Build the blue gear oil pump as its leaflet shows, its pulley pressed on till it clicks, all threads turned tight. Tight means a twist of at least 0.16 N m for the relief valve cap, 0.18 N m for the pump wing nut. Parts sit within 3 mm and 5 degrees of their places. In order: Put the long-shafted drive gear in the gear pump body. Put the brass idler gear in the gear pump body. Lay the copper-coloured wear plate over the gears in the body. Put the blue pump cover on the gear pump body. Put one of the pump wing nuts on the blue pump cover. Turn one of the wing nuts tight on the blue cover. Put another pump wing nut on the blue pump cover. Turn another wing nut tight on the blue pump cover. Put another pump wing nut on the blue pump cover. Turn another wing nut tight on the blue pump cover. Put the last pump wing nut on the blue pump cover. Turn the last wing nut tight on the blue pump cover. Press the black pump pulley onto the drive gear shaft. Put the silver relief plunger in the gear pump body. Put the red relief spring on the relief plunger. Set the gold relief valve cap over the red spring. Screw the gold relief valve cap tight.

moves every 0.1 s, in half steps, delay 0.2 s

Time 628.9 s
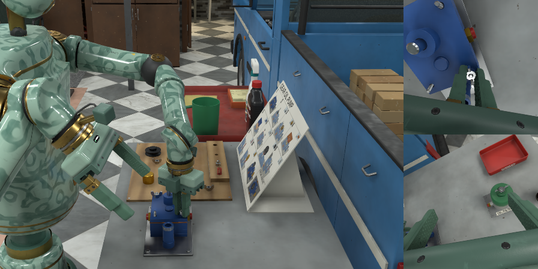C523 R474605430568573500488511401110e396619403 L488674520501600500578499437013e469597586

L501500503503612499500
L501500503504612499500
L501500503504612499500
L501500503504612499500
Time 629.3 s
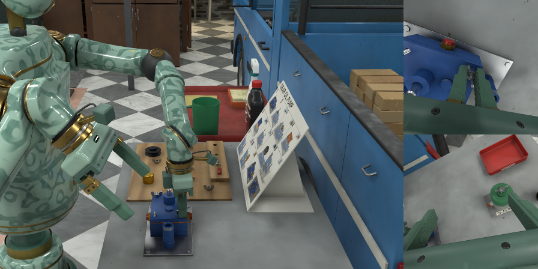C523 R473605430568573500488511401110e396619403 L488674520501600499506499400013e470593585

L501500503504612499500
L501500503504612499500
L501500503504612499500
L501500503504612499500
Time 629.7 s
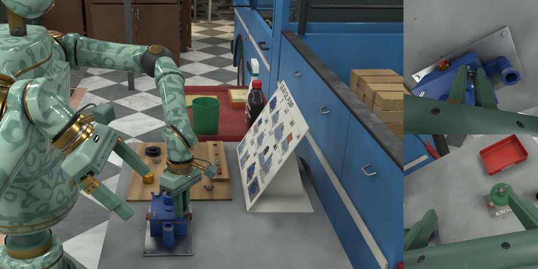C523 R473605430568573500488511401110e396619403 L488674520501600499430499428013e470590584

L501500503504612499500
L501500503504612499500
L501500503504612501500
L501500503504612501500
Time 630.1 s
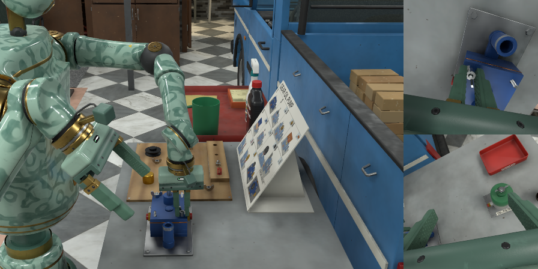C523 R473605430568573500488511401110e396619403 L488674520500600499400500503013e469588583

L501500503503612499500
L501500503503612499500
L501500503504604499500
L501500503503566499500
